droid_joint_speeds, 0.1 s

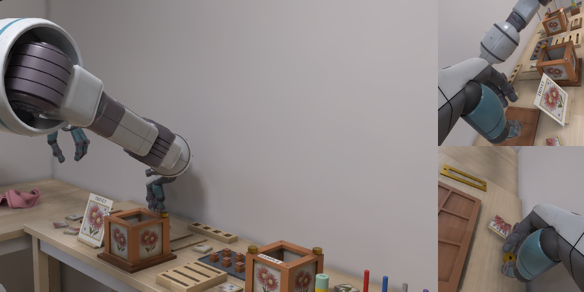R joints 73 -1 -73 28 86 -42 -45, 882 119 22, 7 -2 -100, 50 87 2, 17, tips 21 38 154, 34 75 155, 9 75 155. L joints 118 71 -127 115 122 -30 -47, 568 255 265, 7 -16 -99, -41 89 -17, 36, tips 22 -30 153, 34 -87 155, 9 -86 154. Torso joints 561. Base. Camera -804 -1088 652, 86 48 -18, 49 -87 2

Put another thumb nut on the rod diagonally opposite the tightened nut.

[0.00, 0.03, -0.02, 0.07, -0.02, 0.00, 0.06, 1.00, 0.009, 0.060, -0.021, -0.004, -0.026, -0.009, 0.000, -0.024, -0.011, 0.00, 0.00, 0.00, 0.00, 0.00, 0.00, 0.00, 0.69, 0.000, 0.000, 0.000, 0.000, 0.000, 0.000, 0.000, 0.000, 0.000, 0.000, 0.000, 0.000, 0.00]
